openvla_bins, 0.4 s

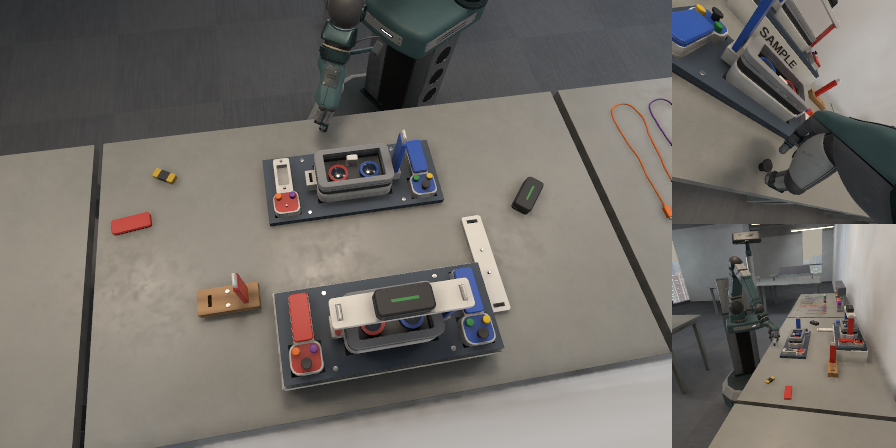R -26 -246 951, -18 38 91, -21 89 -41, 19, tips 15 23 125, 15 71 125, 6 43 74. Base. Camera 826, 3 -39 -92

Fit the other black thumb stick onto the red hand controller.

127 132 138 128 128 128 51 128 128 128 128 128 128 128 128 128 128 128 128
